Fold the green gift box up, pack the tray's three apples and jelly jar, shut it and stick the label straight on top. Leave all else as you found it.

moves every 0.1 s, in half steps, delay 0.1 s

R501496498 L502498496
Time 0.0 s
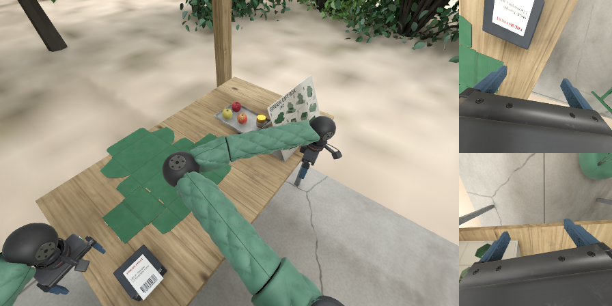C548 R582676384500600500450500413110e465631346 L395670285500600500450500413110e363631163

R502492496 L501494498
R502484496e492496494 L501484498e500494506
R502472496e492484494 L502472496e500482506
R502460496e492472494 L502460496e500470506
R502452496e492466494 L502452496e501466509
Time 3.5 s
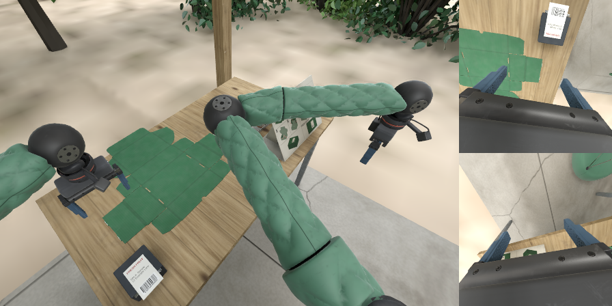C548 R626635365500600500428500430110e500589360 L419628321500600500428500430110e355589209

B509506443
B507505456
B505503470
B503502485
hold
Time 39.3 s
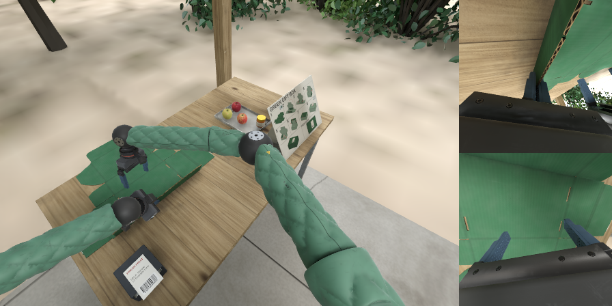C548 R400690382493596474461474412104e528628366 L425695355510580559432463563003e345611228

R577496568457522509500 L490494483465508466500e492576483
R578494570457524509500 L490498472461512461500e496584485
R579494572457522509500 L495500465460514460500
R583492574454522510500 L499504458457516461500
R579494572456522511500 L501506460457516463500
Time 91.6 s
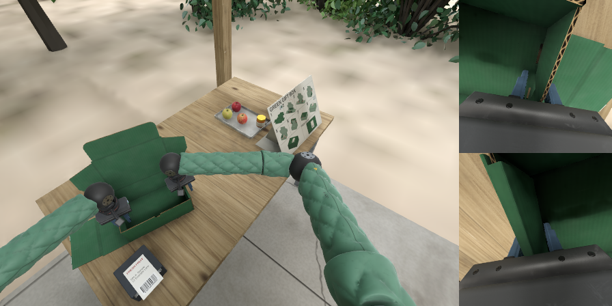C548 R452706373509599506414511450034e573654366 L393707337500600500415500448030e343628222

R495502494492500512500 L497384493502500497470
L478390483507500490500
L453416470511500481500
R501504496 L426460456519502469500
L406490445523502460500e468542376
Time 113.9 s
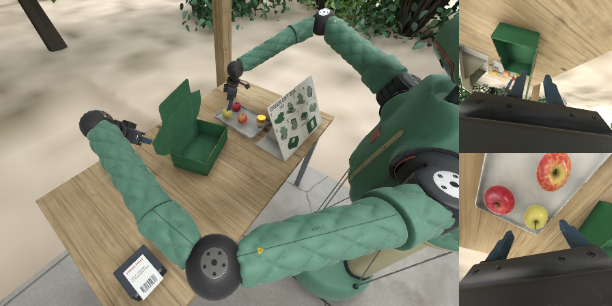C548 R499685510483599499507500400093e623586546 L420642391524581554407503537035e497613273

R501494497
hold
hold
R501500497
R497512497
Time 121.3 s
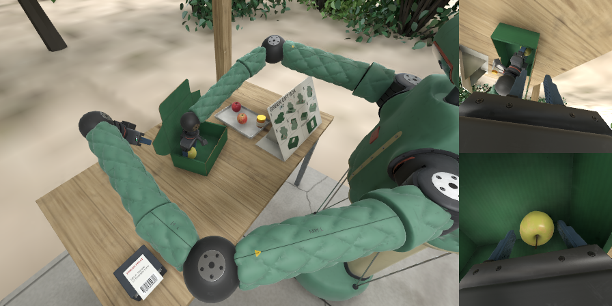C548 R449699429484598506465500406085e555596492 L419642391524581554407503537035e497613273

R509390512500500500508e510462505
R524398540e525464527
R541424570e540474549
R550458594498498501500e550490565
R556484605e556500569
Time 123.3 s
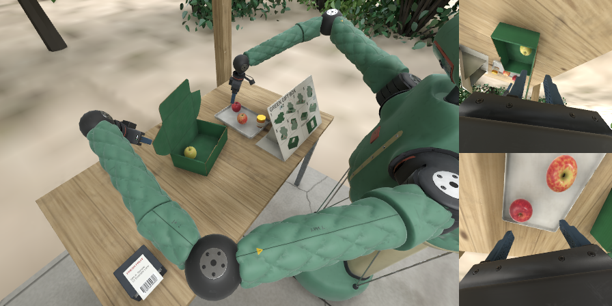C548 R507679519483598503479500402093e634587550 L420642391524581554407503537035e497613273

R524530530500498500500e501520504
R508518510
hold
hold
hold
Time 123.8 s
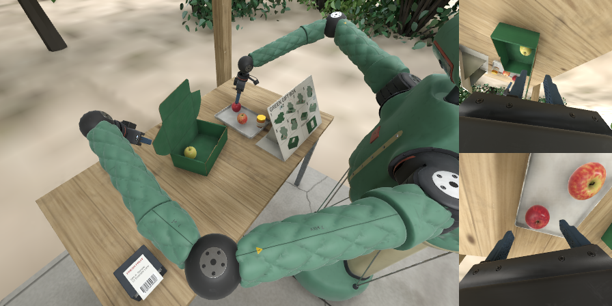C548 R514685528483598503482500402093e642591553 L419642391524581554407503537035e497614273

hold
hold
R499498496
R498496494
hold
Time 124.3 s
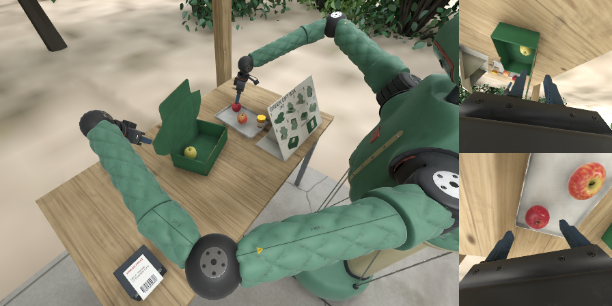C548 R513685528483598503482500402093e642591553 L420642391524581554407503537035e497613273

hold
hold
R499512496
R494530496
R490548495e463540497
R488556496e458550496
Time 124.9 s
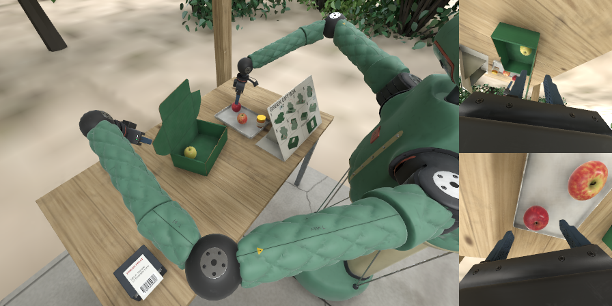C548 R513687528483598503482500402093e640592553 L420642391524581554407503537035e497613273

R490552497
R493542498500500500497
R497532497
R497518497
R499508498501500502497
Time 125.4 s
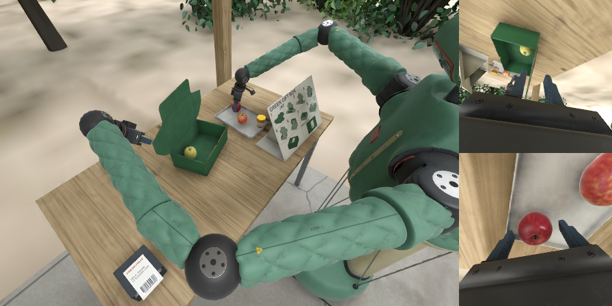C548 R510702527483599503482500402090e635600552 L420642391524581554407503537035e497613273

hold
R501496497500500500497
R501496497
R501496497500500500497
hold
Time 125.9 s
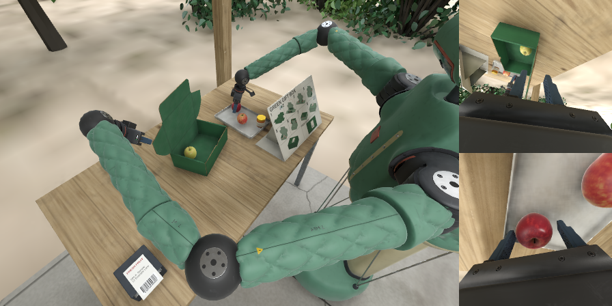C548 R509703527483598503482500402084e635601552 L420642391524581554407503537035e497613273

R502496499500500500497
hold
R501496497502500499497
R501496497
R501496497500500500497
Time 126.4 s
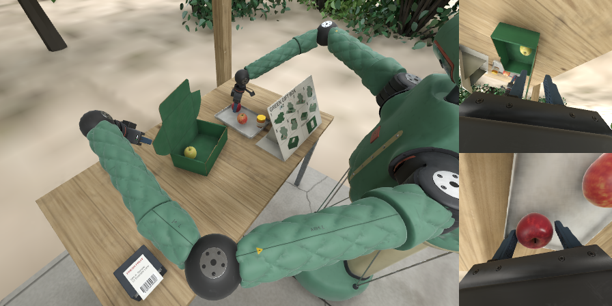C548 R509703527483598503482500402075e635601552 L420642391524581554407503537035e497613273

hold
R502496499500500500497
hold
R501496497500500500497
hold
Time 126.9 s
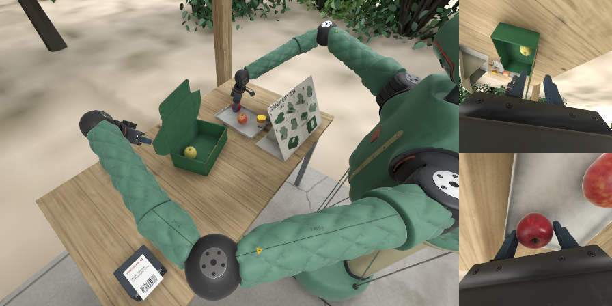C548 R509703528483599503482500402069e635601552 L420642391524581554407503537035e497613273

R501496497500500500497
hold
R501494497500500500497
R501472497
R501444497e490482495
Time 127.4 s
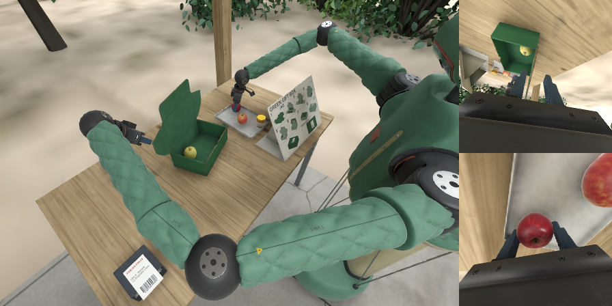C548 R509703527483599503482500402064e634601552 L420642391524581554407503537035e497613273

R500414494e492472495
R494400485e489472493
R478406463500504500500e467470487
R459428441500506500500e438472478
R444452423502508499500e416474469
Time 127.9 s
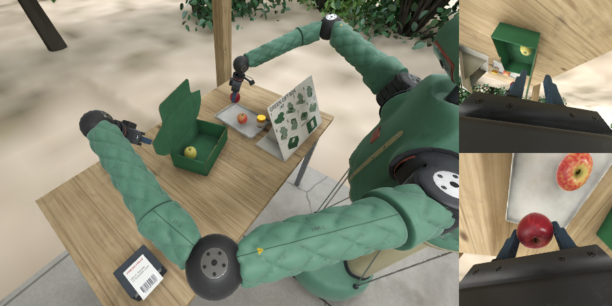C548 R506681522483598503480499402064e636593552 L420641391524581554407503537035e497614273

R441476415502508499500e403484463
R437482410500508500500e399488459
R438482408498508501500e400488454
R441484411501508502500
R440484409501506502500
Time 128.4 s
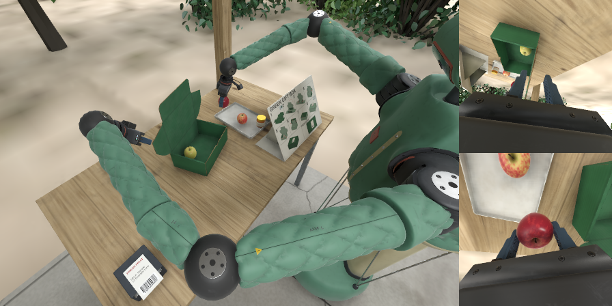C548 R489675499484599504473500404064e615586543 L419642391524581554407503537035e497614273

R440486407500506500500e400500443
R441488411500506500500e402496438
R441488411501504502500e406504437
R443492410501504502500e410512435
R442496408498504501500e410510429
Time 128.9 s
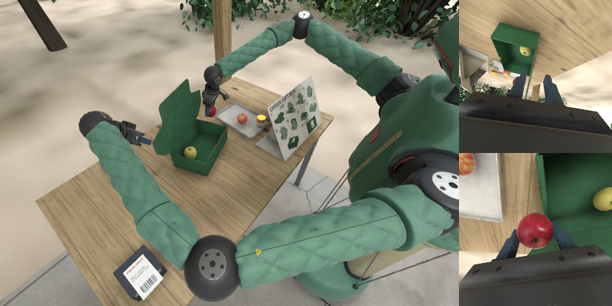C548 R472673475484598506468500405064e593584529 L419642391524581554407503537035e497613273

R444502412498504501500
R452528424
R464558439500502500500
R479584461e442556453
R493596486e458560469
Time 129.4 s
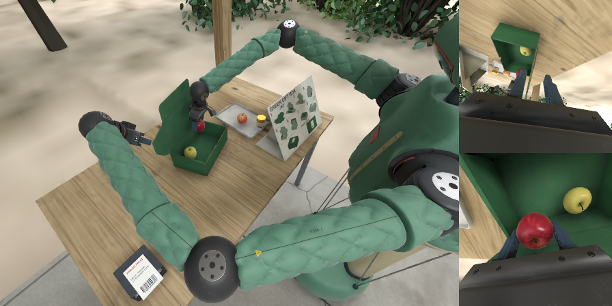C548 R458682454485599506465500406064e574588514 L419642391524581554407503537035e497613273

R502588499e472564483
R503570503e477556485
R503546503
R504530500501500502521
R503512501
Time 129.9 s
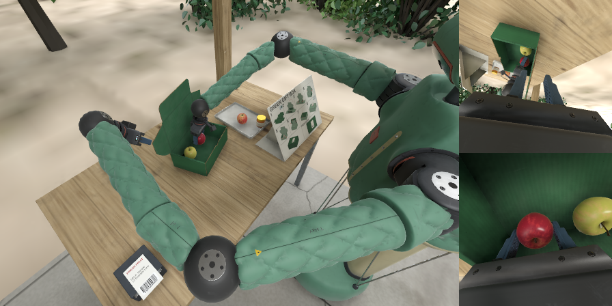C548 R458702453484599506465500406064e568598510 L420642391524581554407503537035e497613273

R503502501
hold
hold
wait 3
R503496503
hold
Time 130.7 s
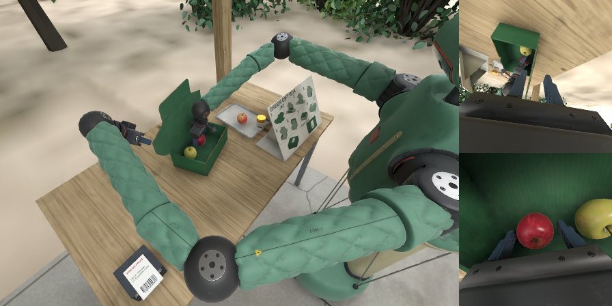C548 R458703453484598506465500406085e568599510 L419642391524581554407503537035e497613273

hold
hold
R503466501
R505432502e499482496
R508400505e504464499
R515388511499502498497e513462506
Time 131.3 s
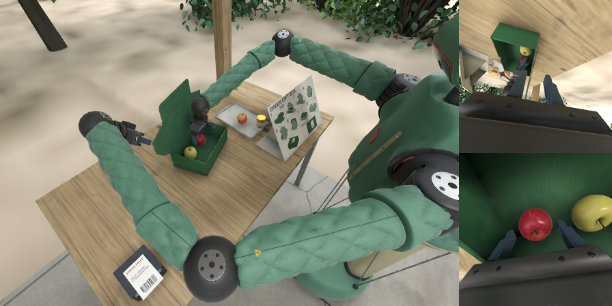C548 R458697453484598506465500406085e570595511 L419642391524581554407503537035e497613273

R539400537496508495500e533464526
R566434563493512494500e552480547
R585464584493516492500e568496562
R592490587493518492500e571512563
R600498584492522490500e577514563
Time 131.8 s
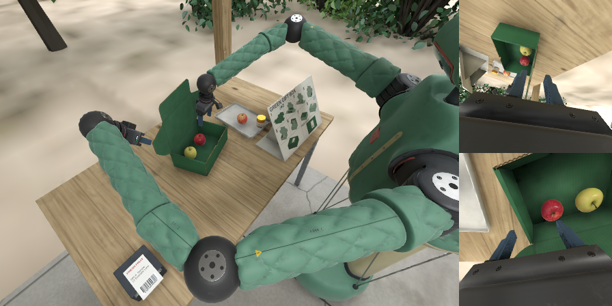C548 R471676465488599504457498410082e585584523 L420642391524581554407503537035e497613273

R605502576489524489500e577514557
R608502566489524487500e577516552
R614502560488528485500e583520552
R618502552488530485500e584522548
R624506546486532484500e589520544
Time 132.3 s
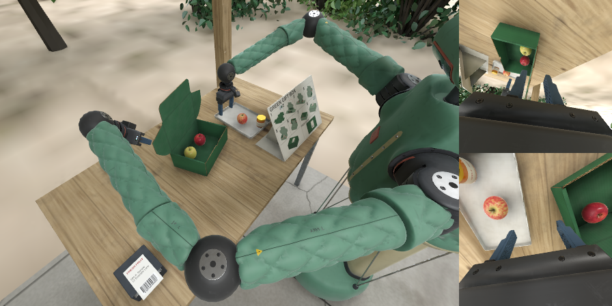C548 R498676485498600496438495422082e611586541 L420642391524581554407503537035e497613273

R625506537486534484500e589524539
R627506532485536482500e595528537
R624508529485536482500e595526531
R616514525486534484500e593526525
R584522513489522489500e554528514
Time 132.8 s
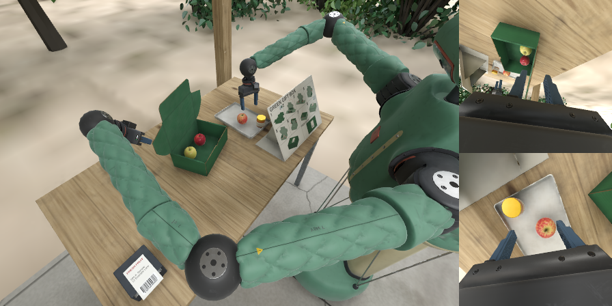C548 R532678496508598481416497447082e642591553 L420642391524581554407503537035e497613273

R548528501495512491500
R522520496
hold
hold
hold
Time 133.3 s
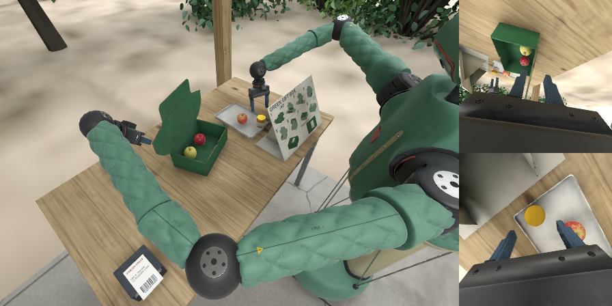C548 R545684497512596475410500457082e652595555 L420642391524581554407503537035e497614273

hold
hold
R499498496
R498498494
hold
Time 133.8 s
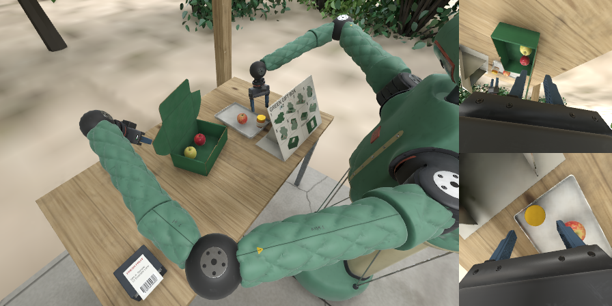C548 R545684497512596475410500457082e652595555 L420642391524581554407503537035e497613273

hold
hold
R505510492
R508528486
R509544479
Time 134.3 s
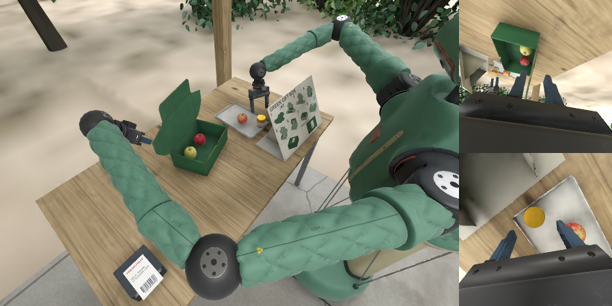C548 R545686496512596475410500457082e652596555 L420642391524581554407503537035e497613273

R509552478
R509550479e469514497
R509542484500502500496e471510496
R506532487
R505520492501500502496
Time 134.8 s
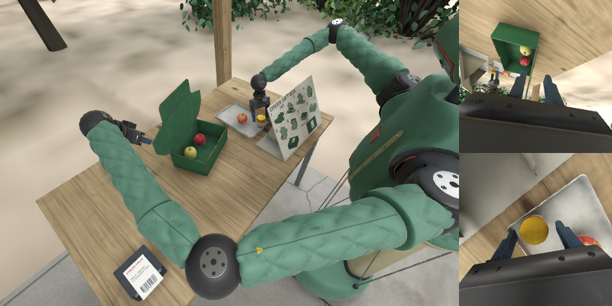C548 R547699491512596475410500457078e648599555 L420642391524581554407503537035e497613273

R504508494
R503500497500500500496
hold
R499498498500500500496
hold
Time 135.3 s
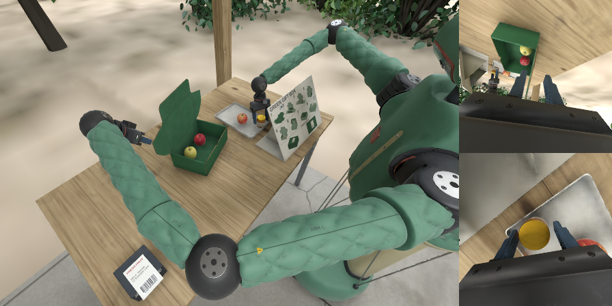C548 R547701491512596475410500457070e648601555 L420642391524581554407503537035e497614273

R501496497500500500496
hold
R502496499500500500496
hold
R501498497500500500496
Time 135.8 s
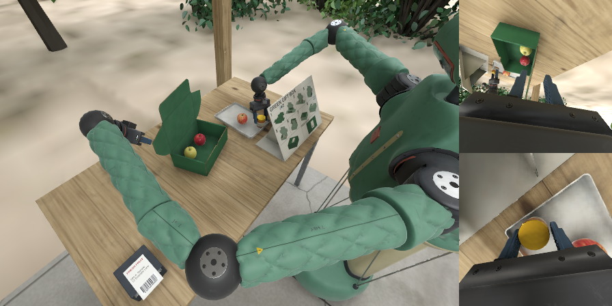C548 R547702491512596475410500457058e647601555 L420642391524581554407503537035e497614273

hold
R501496497500500500496
hold
R502492499500500500496
R502472499
R501446497
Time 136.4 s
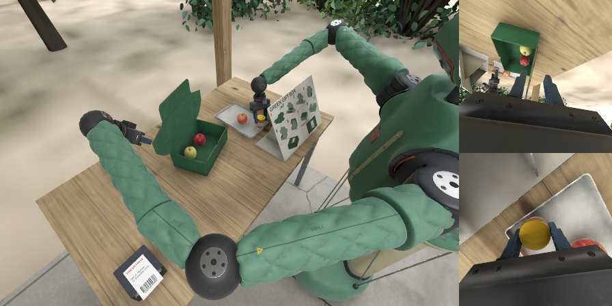C548 R547701491512596475410500457053e648601555 L420642391524581554407503537035e497614273

R499418496502498499500e497472497
R490400495502496499500e487466494
R464406488500486500500e455464487
R435430481500474500500e415466478
R414454476500468500500e386476470
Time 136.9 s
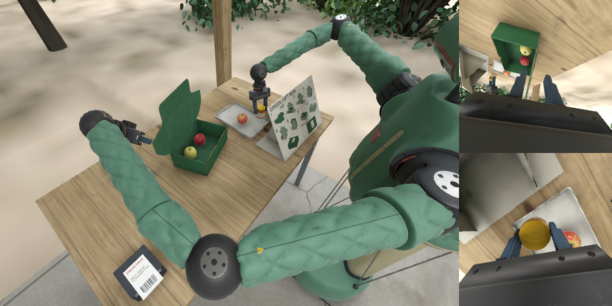C548 R544681490513596476412500452053e648594554 L420641391524581554407503537035e497613273

R404474476500464500500e375484463
R402484472500462500500e371490456
R402484466501464502500e372492449
R408484460501468502500
R410484453501468502500
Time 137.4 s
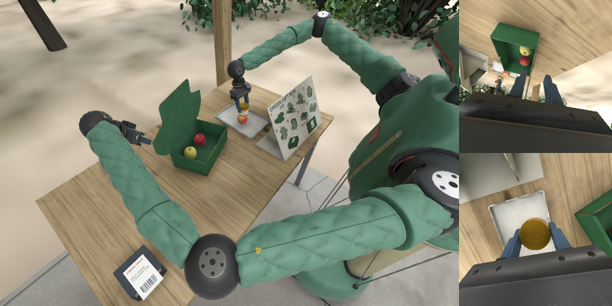C548 R518675483521596481432500426053e619588545 L419642391524581554407503537035e497613273

R413486445501470502500
R419488438500476500500e389504432
R424488428500480500500e392504427
R430488421501484502500e400508426
R438494419501486502500e406514426
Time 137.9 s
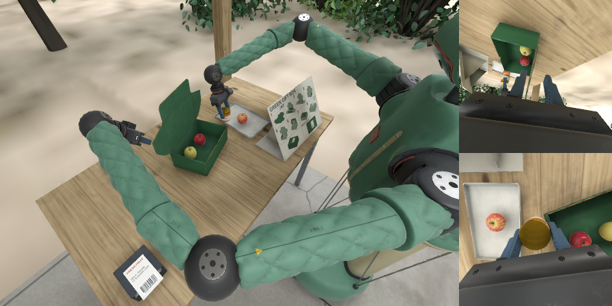C548 R494672467525596487453500412053e591587529 L419642391524581554407503537035e497613273

R440500420501486502500e410522425
R447528428501488502500e418532428
R461560446500492500500e430548439
R479584472498496501500e448560458
R494596489
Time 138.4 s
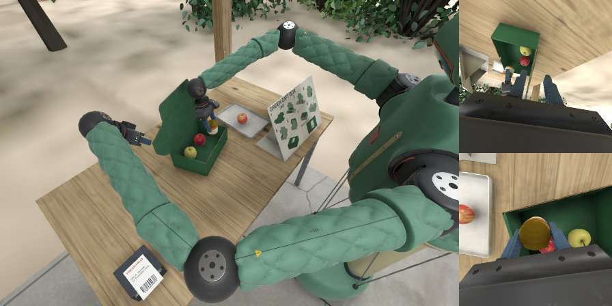C548 R478678447526596491464501407053e572591512 L419642391524581554407503537035e497613273

R503588501
R503568503501500502500
R503544501
R504528500500500500521e483528483
R503512501500500500500
